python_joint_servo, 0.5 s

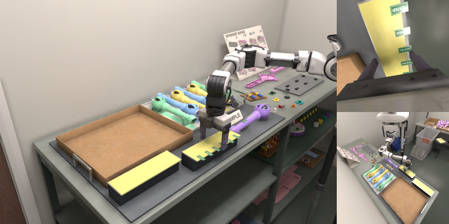R joints 11 90 -90 95 -90 91 -154, 672 319 72, 0 -1 -100, -85 53 -1, 87. Torso joints 669. Base. Camera 579 1234 663, 25 -85 -46, -96 -28 0
arm.servo_j([0.188, 1.564, -1.575, 1.655, -1.578, 1.580, -2.691])
arm.gripper.move(0.087)
torso.move(0.669)
base.move(0.000, 0.000, 0.000)

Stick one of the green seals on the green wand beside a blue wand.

arm.servo_j([0.170, 1.599, -1.498, 1.620, -1.484, 1.583, -2.242])
arm.gripper.move(0.050)
